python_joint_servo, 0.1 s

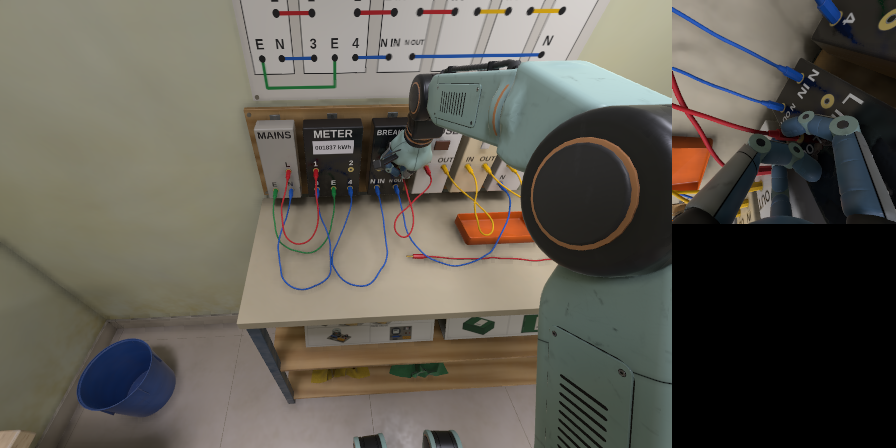R joints -1 19 76 -1 48 3, 638 9 128, 40 0 -92, 92 -3 40, 18, tips 0 28 101, 10 0 131, -12 0 131. Torso joints 106. Base. Camera 75 205 535, 70 -4 -72, -6 -100 0
arm.servo_j([-0.020, 0.336, 1.329, -0.022, 0.846, 0.057])
arm.gripper.move(0.018)
arm.move_thumb(0.000, 0.028, 0.101)
arm.move_index(0.010, 0.000, 0.131)
arm.move_middle(-0.012, 0.000, 0.131)
torso.move(0.106)
base.move(0.000, 0.000, 0.000)

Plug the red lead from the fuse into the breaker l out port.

arm.gripper.move(0.003)
arm.move_thumb(0.000, 0.028, 0.100)
arm.move_index(0.010, 0.004, 0.131)
arm.move_middle(-0.011, 0.003, 0.129)
